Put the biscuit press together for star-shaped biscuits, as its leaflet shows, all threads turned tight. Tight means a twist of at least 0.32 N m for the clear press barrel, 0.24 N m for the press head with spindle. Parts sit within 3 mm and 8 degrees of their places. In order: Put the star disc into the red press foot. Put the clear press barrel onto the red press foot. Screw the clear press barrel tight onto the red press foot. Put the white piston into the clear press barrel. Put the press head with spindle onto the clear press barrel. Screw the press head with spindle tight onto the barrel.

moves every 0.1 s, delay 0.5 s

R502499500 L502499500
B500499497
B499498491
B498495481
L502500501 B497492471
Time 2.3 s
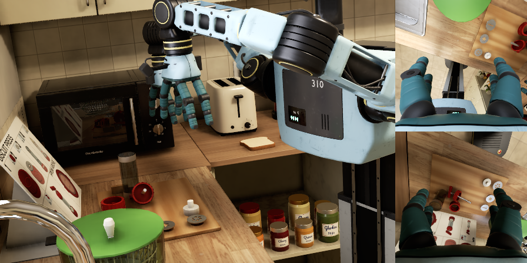C515 R472583611500600500552500414112t519434631i519566631m481566631r481434631e521532670 L488567534500600500448500586112t519566631i519434631m481434631r481566631e545530486

B496490461
B495488452
B494485444
B493483437
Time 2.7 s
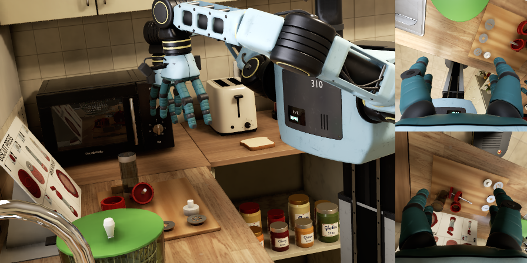C515 R473583613500600500550500414112t519434631i519566631m481566631r481434631e522532671 L487567535500600500450500586112t519566631i519434631m481434631r481566631e544530487

B492482431
B492481426
B491480421
B491479418
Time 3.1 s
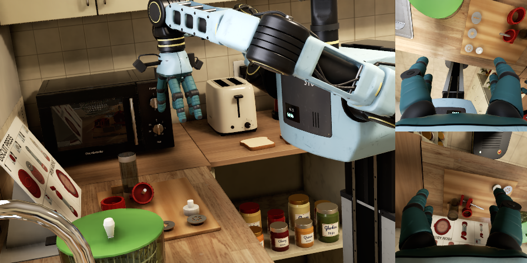C515 R478583631500600500539500408112t519434631i519566631m481566631r481434631e533532681 L483567553500600500461500592112t519566631i519434631m481434631r481566631e535530496

B490479416
B490479416
B490479416
B491479418
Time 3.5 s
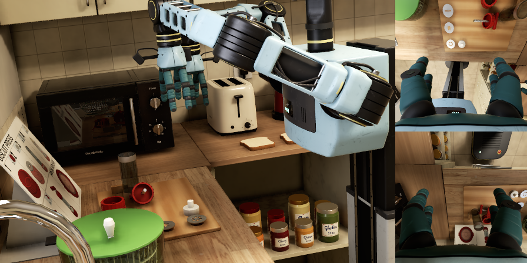C515 R492583660500600500520500402112t519434631i519566631m481566631r481434631e555532697 L480567582500600500480500598112t519566631i519434631m481434631r481566631e520530515

B491480421
B492481426
B493482431
B493484437
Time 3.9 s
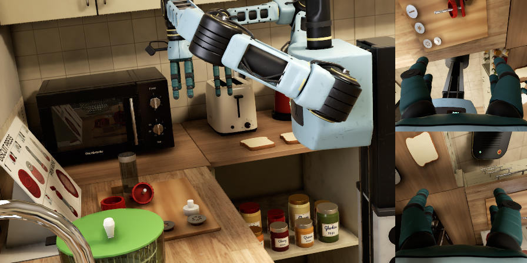C515 R516583689500600500495500400112t519434631i519566631m481566631r481434631e586532710 L486567616500600500504500600112t519566631i519434631m481434631r481566631e508530541

B494486444
B495488452
B496489461
B497492471
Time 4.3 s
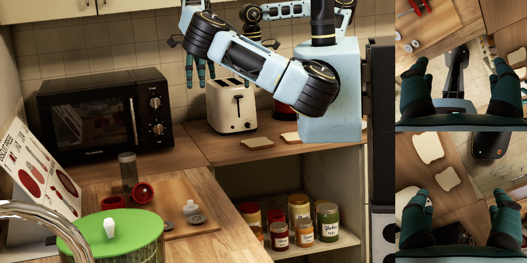C515 R544583711500600500473500404112t519434631i519566631m481566631r481434631e617532715 L498567646500600500527500596112t519566631i519434631m481434631r481566631e503530568

B498495481
B499498490
R499499497
hold
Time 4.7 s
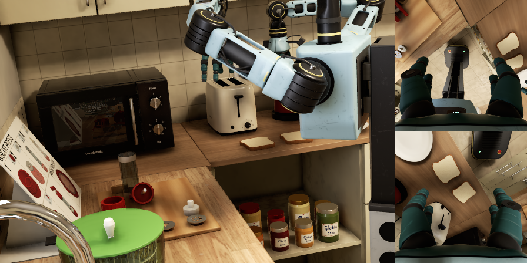C515 R566583721500600500458500409112t519434631i519566631m481566631r481434631e640532714 L510567665500600500542500591112t519566631i519434631m481434631r481566631e502530588

hold
hold
hold
hold
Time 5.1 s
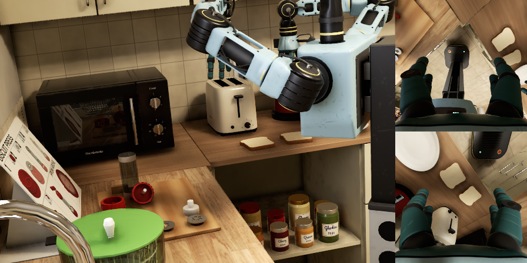C515 R573583724500600500454500411112t519434631i519566631m481566631r481434631e648532713 L515567670500600500546500589112t519566631i519434631m481434631r481566631e503530596

hold
hold
R489508503500485504500t500508500i500492500m500492500r500508500 L496505486500498500500t500492500i500508500m500508500r500492500
R477517507500469509500t500512500i500488500m500488500r500512500 L491510473500495500500t500488500i500512500m500512500r500488500
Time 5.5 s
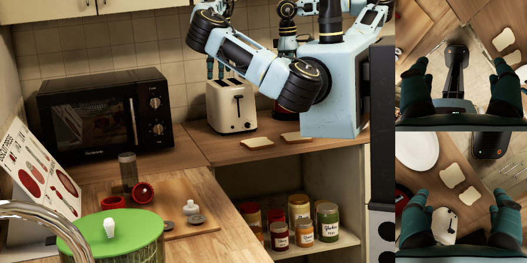C515 R572583724500600500454500411112t519434631i519566631m481566631r481434631e648532713 L514567670500600500546500589112t519566631i519434631m481434631r481566631e504530596

R468524509501457512500t500511500i500489500m500489500r500511500 L485517457500492500500t500489500i500512500m500512500r500488500
R463525508502452514500t500503501i500496501m500496501r500504501 L480521447500491500500t500489500i500511500m500511500r500489500
R462525505504451515500t500515501i500476501m500476501r500524501 L478524440500490500500t500489500i500511500m500511500r500489500
R462525502505451516500t500503501i500495501m500495501r500505501 L477525436500489500500t500489500i500511500m500511500r500489500
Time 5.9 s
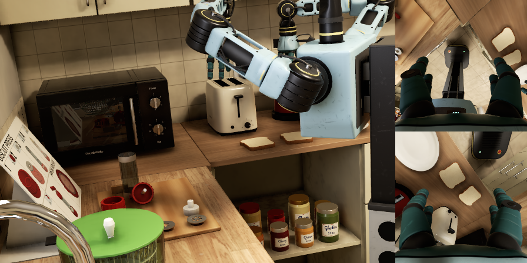C515 R572583724500600500454500411112t519434631i519565631m481565631r481435631e648532713 L514567670500600500546500589112t519566631i519434631m481434631r481566631e504530596

R463525499506451517500t500517500i500474499m500474499r500526499 L478526435499488499500t500489500i500511500m500511500r500489500
R463524496508452517500t500495498i500508498m500508498r500492498 L478526435499488499500t500495500i500510500m500510500r500489500e491515437
R463523493509452518500 L477526436499488499500t500491499i500514499m500513499r500486499
R463522489511452518500 L477526436499488500500t500496500i500503500m500503500r500497500
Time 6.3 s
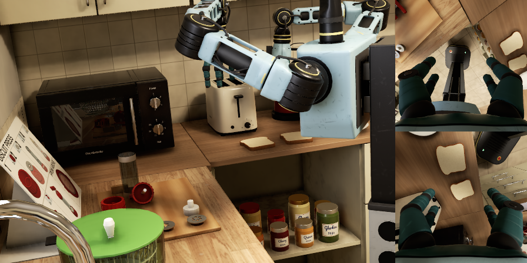C515 R562591727488599498497497400092t519446632i519554632m481554632r481446632e645539720 L509573658500600500539500592086t519551631i519448631m481448631r481552631e497531586

R463522485512453519500 L477526435499488500500t500489499i500514498m500514498r500486498
R463521481513454520500t500499500 L477526435499489500500t500501500i500498500m500499500r500502500
R464519478514455521500 L477527435499489500500
R465518474515455521500 L477527435499489499500
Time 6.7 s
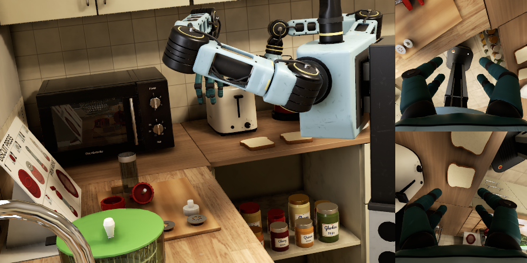C515 R550599728474596494549508413070t519455632i519541633m481541633r481459633e641548725 L501581638500600501527499596062t519539631i519461631m481461631r481539631e490536565

R465517471516456522500 L477526436499488500500
R466516467517457523500 L477526436499488500500e528524448
R467515464518459524500 L477526436499488500500m500499500e532523451
R469513461518460525500 L477526435499488500500
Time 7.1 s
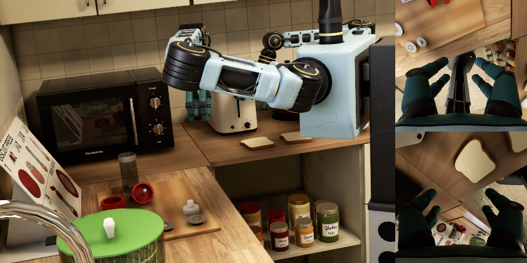C515 R538606724460591488582530450086t519449631i519551631m481551631r481449631e637557729 L492589619500600501514499599048t519533631i519469631m481469631r481531631e491542545

R470511458519461526500 L477527435499488500500
R471510455519462526500 L477527436499489500500
R472508452520463527500 L477527436499489500500
R473507449521464528500 L477527437499489501500
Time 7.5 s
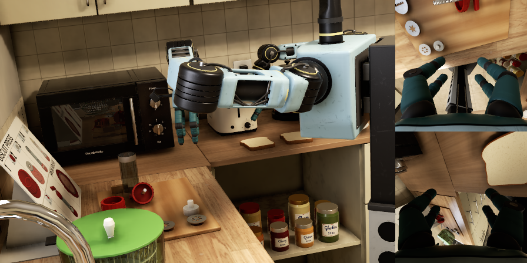C515 R526611715448583481585553500086t519449631i519551631m481551631r481449631e632565732 L484598599500600501502499600056t519536631i519464631m481465631r481536631e497551526

R475504446521466530500 L480532442499489501500
R476503444521468531500 L483536451499489501500
R478501442521469532500 L488539464499490500500
R479500441522471532500 L493539478499492500500
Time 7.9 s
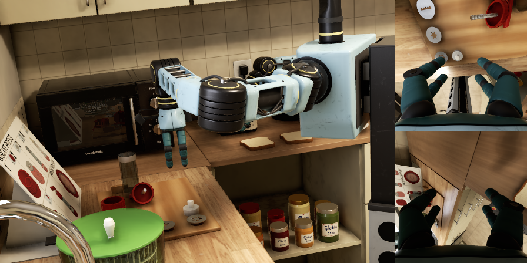C515 R515615703437573473558567545086t519449631i519551631m481551631r481449631e626575733 L475606579501600501489499599056t519536631i519464631m481464631r481536631e507559512

R481498440522472533500 L497533488499494501500
R483497439522474534500 L499526495499496501500
R485496437521476535500 L501515498500497501500
R486497436521478535500
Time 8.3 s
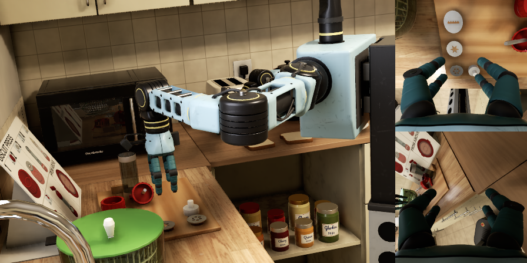C515 R506617686429560464515564576086t519449631i519551631m481551631r481449631e618587732 L468617562500600501477499597056t519536631i519464631m481464631r481536631e517564504

R484506436519480533500
R482515440516484529500 L501500500
R486515457511489520500
R493510476
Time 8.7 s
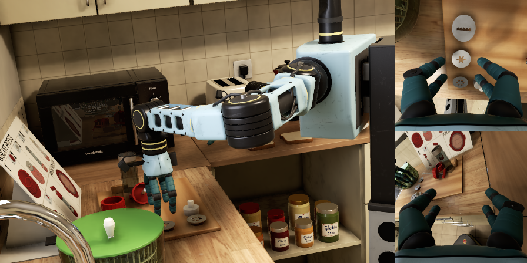C515 R498616667423545454471540587086t519449631i519551631m481551631r481449631e609598728 L466627558500600500471500596056t519536631i519464631m481464631r481536631e519565503

R499504491
hold
hold
hold
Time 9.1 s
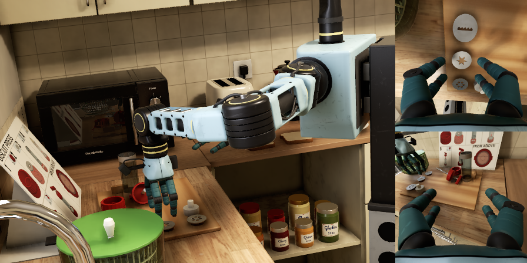C515 R491618647421529446445506583086t519449631i519551631m481551631r481449631e600607720 L467629558500600500470500595056t519536631i519464631m481464631r481536631e520565503

hold
hold
R501499501 L502499501
hold
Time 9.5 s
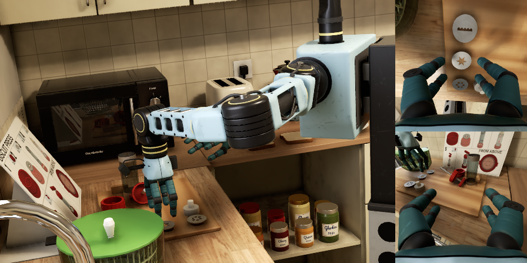C515 R490620644421526444442500582086t519449631i519551631m481551631r481449631e597610717 L466629558500600500470500595056t519536631i519464631m481464631r481536631e520565503

hold
R502499501
hold
hold
hold
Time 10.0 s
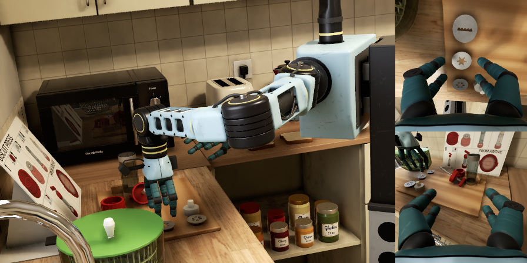C515 R490620643421526444442500581086t519449631i519551631m481551631r481449631e596610717 L466629558500600501470500595056t519536631i519464631m481464631r481536631e519565503

L502507500t500498500i500503500m500503500r500497500
L502516500t500494499i500509499m500509499r500491499
L502524501t500498500i500503500m500503500r500497500
L501526501t500494500i500509499m500509499r500491499
L501523501t500500501i500499500m500498500r500501500
L502518500
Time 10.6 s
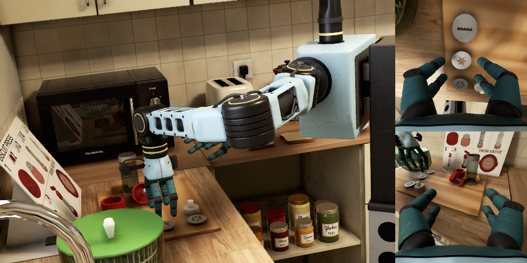C515 R490620644421526444442500582086t519449631i519551631m481551631r481449631e597610717 L467629558500600501470500595056t519536631i519464631m481464631r481536631e520565503

L502510500
hold
hold
hold
